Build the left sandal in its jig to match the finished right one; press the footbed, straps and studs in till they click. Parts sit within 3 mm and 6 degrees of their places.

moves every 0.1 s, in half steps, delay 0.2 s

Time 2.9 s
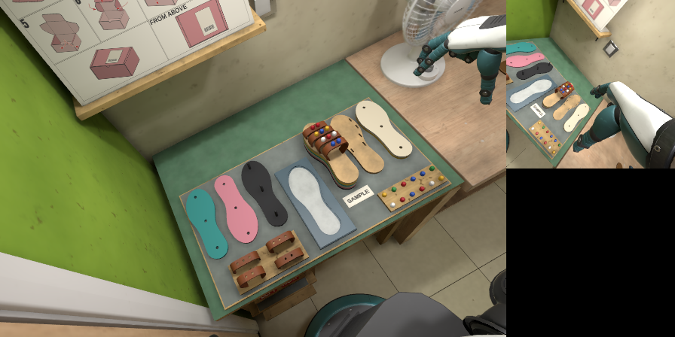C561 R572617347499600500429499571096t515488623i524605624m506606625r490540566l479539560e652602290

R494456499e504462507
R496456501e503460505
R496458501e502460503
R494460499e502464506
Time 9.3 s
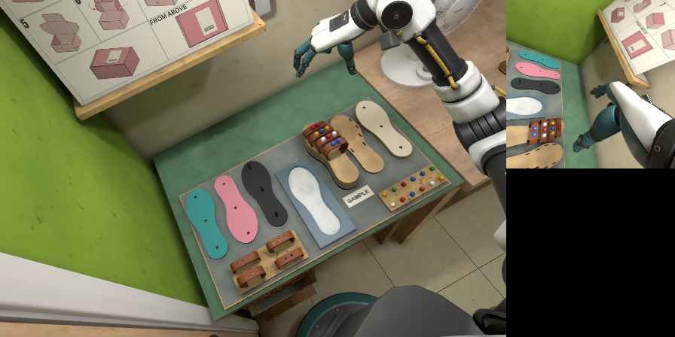C561 R518641380493600507400493507096t515488623i524605624m506606625r490540566l479539560e589645334

R427564467498478497500
R428558461498478497500
R432556456499478496500
R432550452499478496500
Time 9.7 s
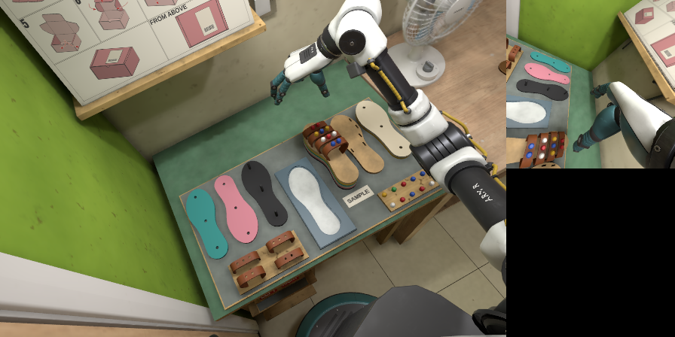C561 R504655375495600504400495491096t515488623i524605624m506606625r490540566l479539560e571655329

R434546448498478497500
R438540447498480497500
R443536447499480498500
R447530446499480498500
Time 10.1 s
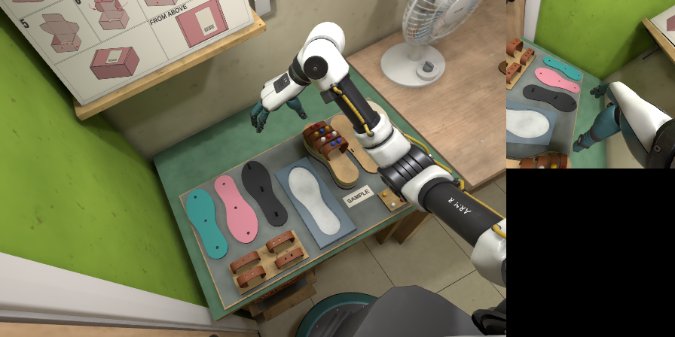C561 R492664366497600502402497478096t515488623i524605624m506606625r490540566l479539560e559660324

R453526447499482498500
R457522449499484498500
R460518454499486498500
R465514458499486498500
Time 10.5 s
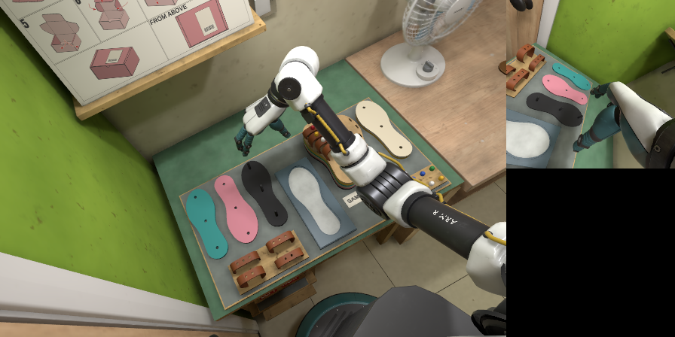C561 R481672355498600501407498464096t515488623i524605624m506606625r490540566l479539560e546665314

R473510463499488498500
R479506468499490498500
R484504477500492500500
R489500483
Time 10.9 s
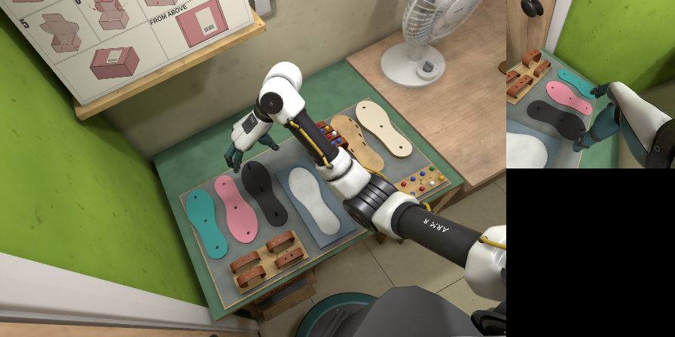C561 R475675348499600500410499456096t515488623i524605624m506606625r490540566l479539560e539666309

R495500489500498500500
hold
hold
hold
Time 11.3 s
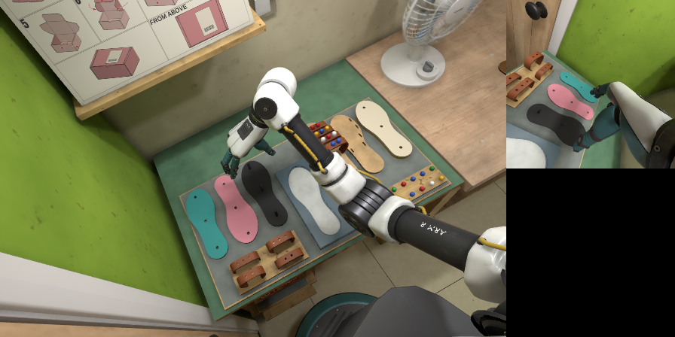C561 R473676346499600500411499454096t515488623i524605624m506606625r490540566l479539560e538666307

hold
hold
R499494496
R498492494
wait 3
R501520497t500511501i500492501m500488500
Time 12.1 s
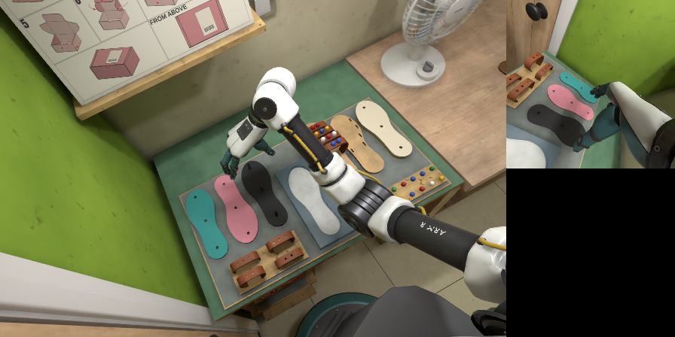C561 R473675346499600500411499454096t515488623i524605624m506606625r490540566l479539560e537666307

R501544497
R502572496t500507501i500493501m500495500
R502586496t500501500m501500500
R502594496t500509501i500495501m500495500r500500499l500500499
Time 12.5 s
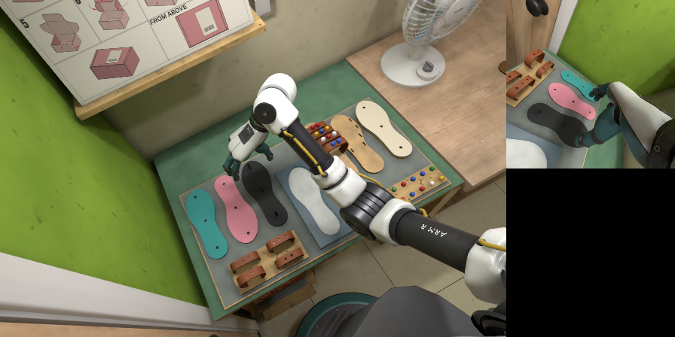C561 R473683346499600500411499454084t515498624i524597625m506596625r490540566l479539560e539669305

R499588496t500502500i500497500m500497500l501500500
R499574496t500515501i500494501m500493500r500500498l500500499
R502554496t500497499i500500499m500501500r500500501l500500501
R502528496i500501499r500500501
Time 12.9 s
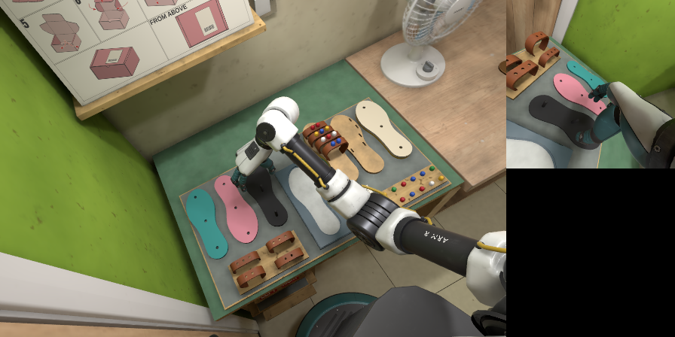C561 R473700346499600499411499454076t515502625i524593626m506593625r490540566l479539559e542673302

Rt500492499r500500501
hold
hold
hold
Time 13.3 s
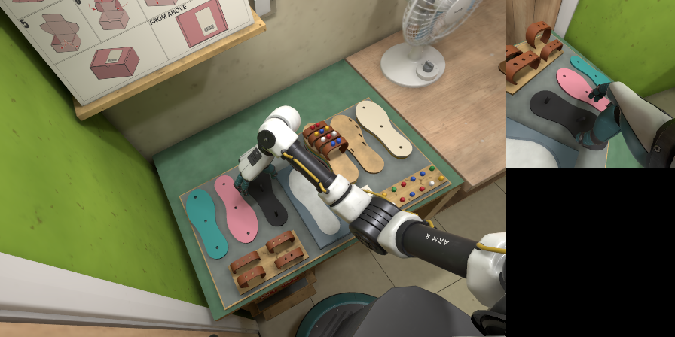C561 R474705346499600500411499454079t515500624i524594625m506594625r490540566l478539560e543675300

R499526498
R499554498
R502568499
R502556499t500506500i500494500m500495500
R502538499
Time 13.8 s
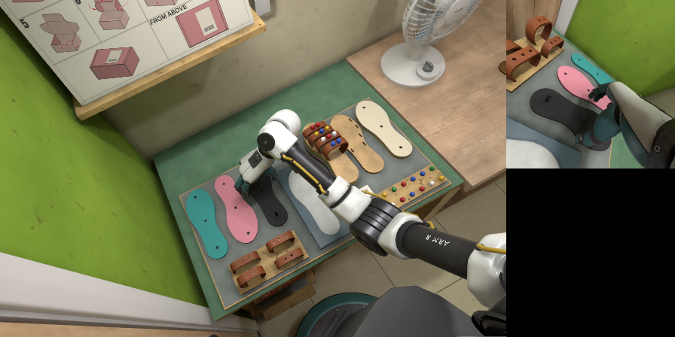C561 R473713346499600499411499454080t515499624i524594625m506594625r490540566l478539560e543675299

R501520497t500506500i500494500m500495500
R501506497t500505500i500494500m500495500
Rt500505500i500494500m500495500
Rt500505500i500494500
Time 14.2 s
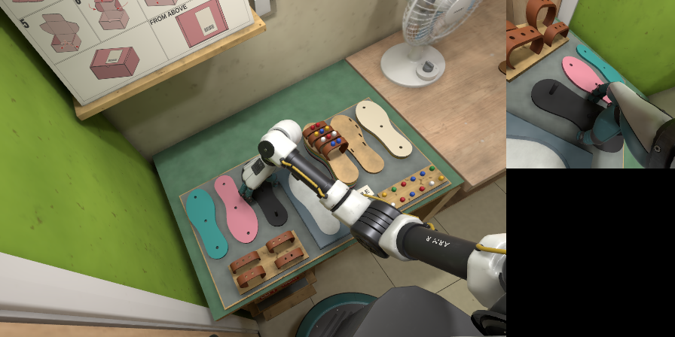C561 R473720346499600499411499454069t515505624i524588625m506589625r490540566l478539560e544676299

Rt500505500i500495500m500500499
Ri500498500m500498500
Rt500511500i500496500m500495500r500500498l501500498
Rt501517499i499492499m500491499r500500497
Rt501519499i499491500l501500497
R501500497t501519499i499490500m500490499r500500497l501500497
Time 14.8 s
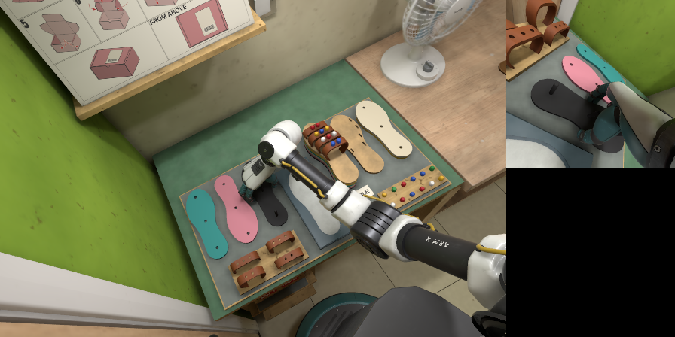C561 R473720346499600500411499454063t515507624i524583625m506588625r490540565l479539559e544676299

Rr500500497
Rt501519498i499490499r500500497l501500498
Rr500500497l500500498
hold
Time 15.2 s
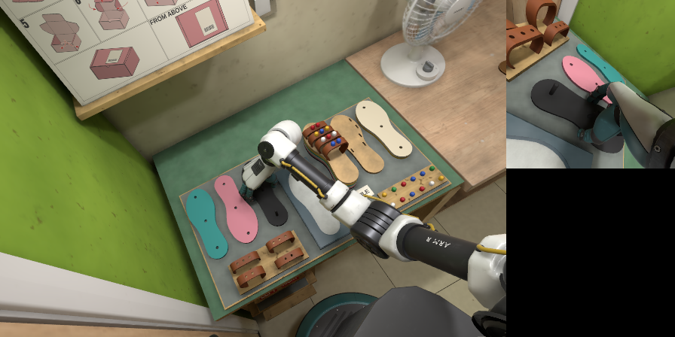C561 R473720346499600500411499454061t515508624i524582626m507586625r490540561l479539555e543676299

Rr500501497l500500498
hold
Rr500501498l500501498
hold
R501494497t500518499i500492499m500492499r500501499
R501482497t500517499i500493499m500493499r500501499l500501499
R502470496t500516499
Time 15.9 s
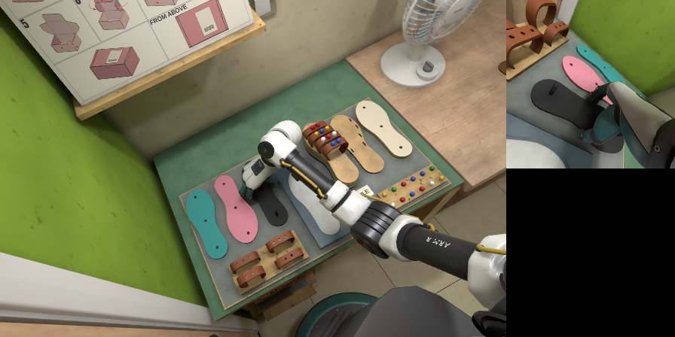C561 R473720346499600500411499454061t515508624i524581625m507586625r490541557l478540552e544676299

R505458497t500515499r499501499l500501499
R511444495i499494500m499494499r499501499
R517424493t501514500
R537418487r500501499
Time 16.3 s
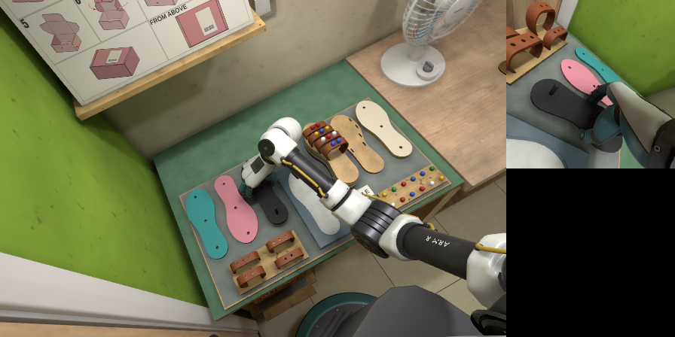C561 R474715346499600500411499454061t515508624i524582625m507586625r490542556l478542551e545676299

R566424480501500502500
R593450477r500501500
R610478475503500501500
R608508474503500501500
